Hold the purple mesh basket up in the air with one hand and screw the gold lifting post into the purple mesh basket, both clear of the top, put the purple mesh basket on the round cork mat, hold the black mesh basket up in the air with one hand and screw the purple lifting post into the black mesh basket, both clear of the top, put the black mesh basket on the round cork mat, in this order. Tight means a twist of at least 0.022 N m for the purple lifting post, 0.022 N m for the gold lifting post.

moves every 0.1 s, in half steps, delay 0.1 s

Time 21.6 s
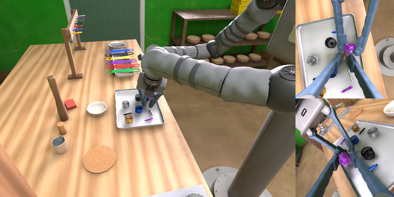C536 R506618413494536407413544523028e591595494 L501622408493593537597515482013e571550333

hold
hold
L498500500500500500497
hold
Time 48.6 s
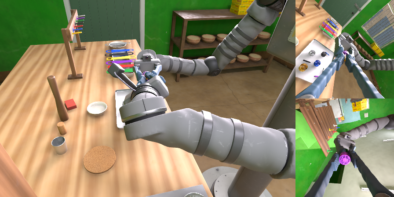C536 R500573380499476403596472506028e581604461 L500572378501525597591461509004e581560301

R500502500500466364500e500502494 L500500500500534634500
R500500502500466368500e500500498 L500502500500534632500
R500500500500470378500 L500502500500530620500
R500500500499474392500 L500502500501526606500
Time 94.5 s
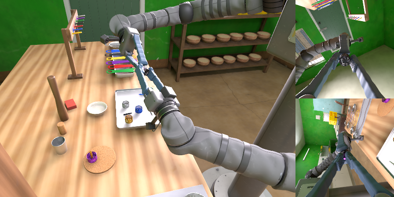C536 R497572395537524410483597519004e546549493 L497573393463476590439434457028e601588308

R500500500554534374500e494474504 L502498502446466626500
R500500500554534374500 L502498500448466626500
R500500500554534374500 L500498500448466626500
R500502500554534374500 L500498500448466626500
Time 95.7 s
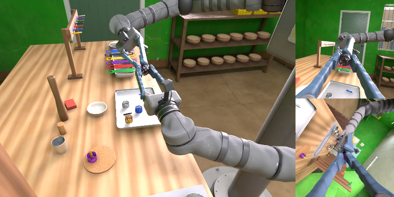C536 R497572395537524410556417501004e543538494 L497573393463476590586527543028e603593317

R500502500550532380510 L500500500450468620500
R500502500535522417507 L500500500467478581500
L500500500483490541500
hold
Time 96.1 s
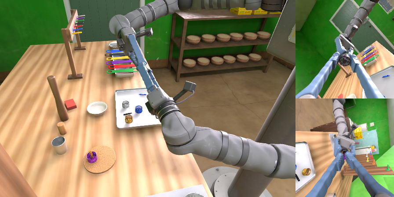C536 R497572395537524410493404471004e542535494 L497573393463476590542582539028e603594319

hold
R500500500500500500500
hold
hold
R500500500481488545500 L500500500519512455500
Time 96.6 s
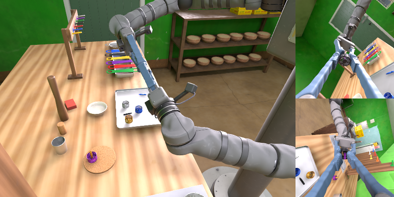C536 R496572395537524410491405470013e542535494 L497573393463476590540583539028e603594319

R500500500463476589500 L500500500537524411500
R500500500450468618500 L500500500550532382500
R500498500446466624500 L500500500552532376500
R500500500446466626500 L500500500552534374500e500498490
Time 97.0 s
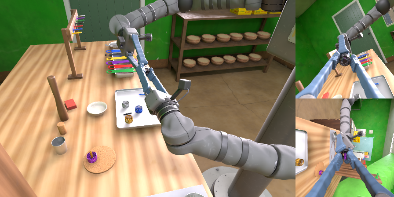C536 R497572395537524410544410494013e543538494 L497572393463475590580541544028e603593317

R500500500446466626500 L500500500552534374500
R500500500446466626500 L500500500554534374500
R500500500446466626500 L500500500554534374500
R500500500448468628500 L500500500554534374500
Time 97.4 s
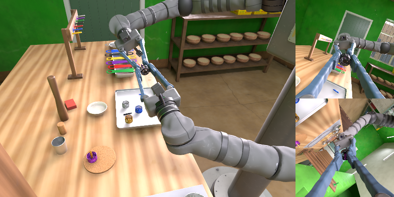C536 R497572395538524410591473531013e544543494 L497573393463476590587457524028e603592315

R500500500448468628500 L498500498552534374500
R500500500446466626500 L500500498552534372500
R500500500446466626500e502514496 L500500500552534372500
R500500500446466626500 L500500500552534374500
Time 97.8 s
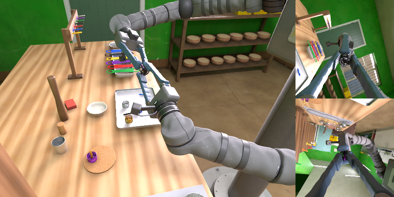C536 R496572395537524410570556544013e545546494 L497572393463476590529405487028e602591311

R500500500446466626500 L500500500554534374500e496492486
R500500498448466626500 L500502500554534374500
R500500498448466626500 L500502500554534374500
R500498500446466626500 L500500500552534374500
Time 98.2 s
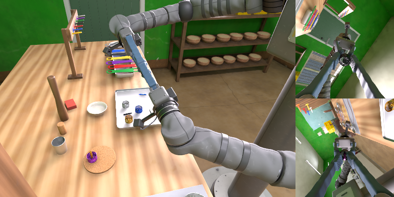C536 R496572395537524410497597525013e545549493 L497573393463476590450424459028e601589308

R500500502446466626500 L500500500552534374500
R500500500446466626500 L500500500552534374500
R500502500446466626500 L500500500554534374500
R500500498446466626500 L500500500554534374500
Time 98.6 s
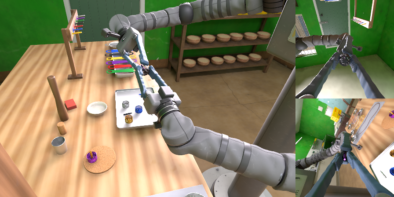C536 R497572395537524410426566487013e546552492 L497573393463476590408499461028e599585303

R500502500446466626500 L500500500554534374500
R500500500446466626500 L502500500554536374500e489478478
R500500500446466626500 L502498500554536374500e489476478
R500500500446466626500 L500500500552536374500e487474478
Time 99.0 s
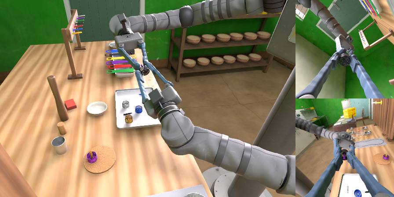C536 R497572395537524410410486459013e547555491 L497573393463475590434575493028e597581299

R500500500450468620487 L500500498548532380500e487472476
R500500500467478583500 L500500500533522417500e491480484
R500500500483490541500 L500500500e496490492
Le498496498
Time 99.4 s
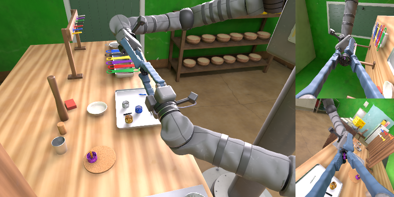C536 R496572395537524410447426458013e547557491 L497573393463476590494597523028e595577296

L500500500502500498500
hold
hold
hold
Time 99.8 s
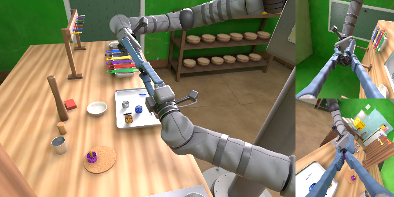C536 R496572395537524410449425459004e547557491 L497573393463476590496597525028e595577296

R500500500519512455500 L500500500481488545500
R500500500537524413500 L500500500463476589500
R500498500550532382500 L500500500450468618500
R500498500552532376500 L500500500448466624500
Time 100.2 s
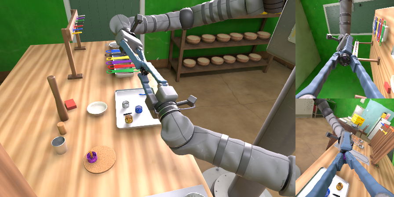C536 R497572395537525410419462456004e547556491 L497573393463476590453588504028e597580298

R500500500552534374500e494480506 L500500500448466626500
R500500500552534374500 L500502502448466626500
R500500500552534374500 L500502502446466626500
R500500500554534374500 L500500502446466626500
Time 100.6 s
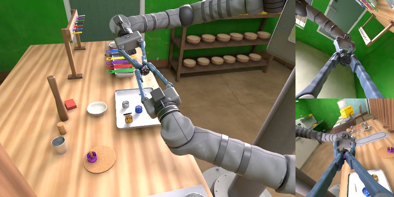C536 R497572395537524410414545476004e546552492 L497573393463476590408524468028e599585303

R498498500554534374500 L500500500446466626500
R500498500554534374500 L502500500446466626500
R498500500554534374500 L502500500448466626500
R498500500554534374500 L502500500446468626500
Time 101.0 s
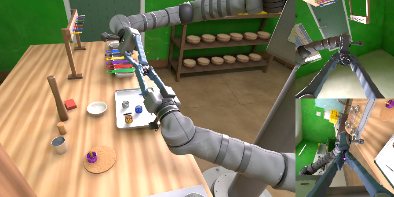C536 R497572395537524410473595514004e546550493 L497573393463476590432442456028e601588307

R498500500554534374500 L500500502446468626500
R498500500554534374500 L500498502446466626500
R500500500554534374500 L502498502448466628500
R500500500554534374500 L502498500448466628500
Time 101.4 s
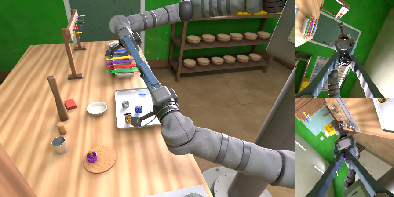C536 R497572395537524410552575541004e545547494 L497573393463476590506403477028e602590311

R500502500554534374500e494476504 L502498500448466626500
R500502500554534374500e494474502 L500498500448466626500
R500502500554534374500e494476500 L500498500448466626500
R500502502554534374500e494478500 L500498500448466628500
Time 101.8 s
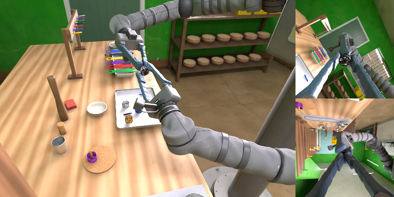C536 R497572394537524410593499538004e544543494 L497573393463476590576436514028e603592314

R500502502554534374500 L502498500446466628500
R500502500554534374500 L502498500446466628500
R500502500552534374500 L502498500446466626500
R498500500552532376500 L502500502448468624500
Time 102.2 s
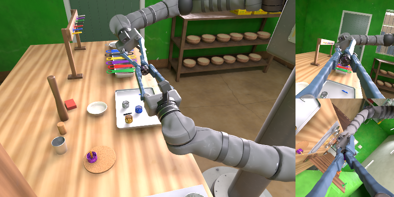C536 R497572394537524410565424506004e543539494 L497573393463476590589517542028e603593317

R500502500546530386500 L502500502452470616500
R498500500541526403500 L500500502457474601500
R500502500532520425500 L500500500468480575500
R500500500524514445500 L500498500480486551500e500502510
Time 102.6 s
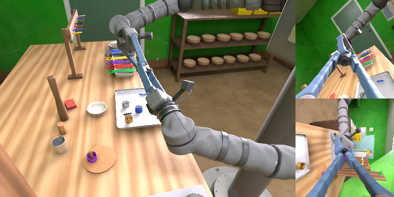C536 R497572395537524410506403477004e542536494 L497573393463476590550576541028e604594318

R502502500515508468500 L500500500489494526500e500502508
R500500500
R500500500502502496500
hold
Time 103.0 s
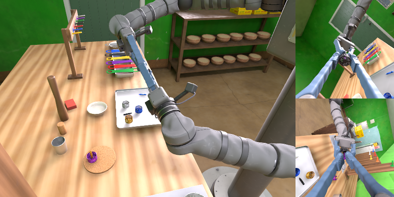C536 R497572395537524410491405471004e542535494 L497573393463476590540583539028e603594319

hold
R500500500500500500510
hold
hold
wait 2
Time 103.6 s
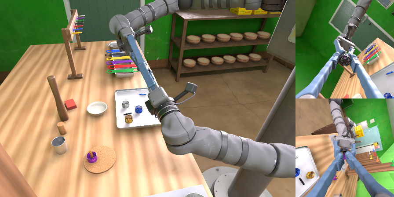C536 R497572395537524410491405470016e542535494 L498572393463476590540583539028e603594319

hold
hold
R500500502504498504500
R500500504510492510500
R496496514517484523500
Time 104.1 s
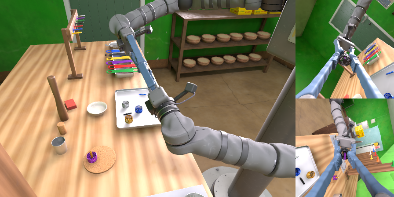C536 R497572395538527412493405468016e542534494 L497572393463476590540583539028e603594319

R493496520523474539500
R495498520526462555500
R498500512524450565500
R500502506518436573500 L500500498
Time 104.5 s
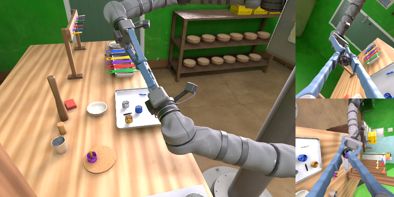C536 R496572398543552426529414458016e539526489 L497573393463476590540583539028e603594319

R500502504514424576500e474436443
R500504504510414574500e476436437
R500504502506408568500e478440435
R502506494504406558500
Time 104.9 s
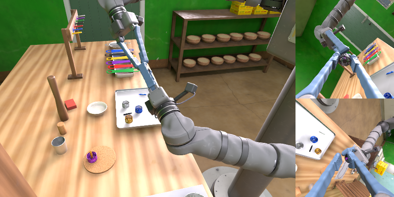C536 R496573399544576453580443482016e534515479 L498573393463476590540583539028e603594319

R504506486502408548500
R504506486501426536500
R502504492501450522484
R502502498500474512500
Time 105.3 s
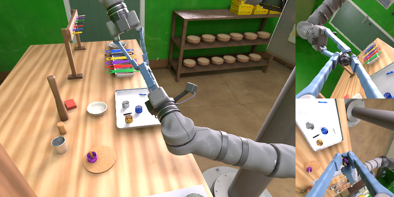C536 R496574397541587474590464524016e532509469 L498573393463476590540583539028e603594319

hold
hold
R500500500
hold
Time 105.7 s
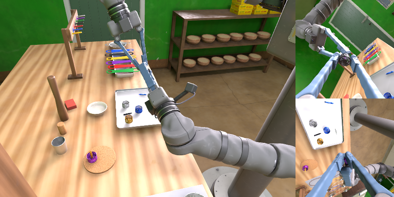C536 R497574397541588476590466528004e532508468 L497572393463476590540583539028e603594319

hold
hold
L500500500500498500515
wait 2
L500500500
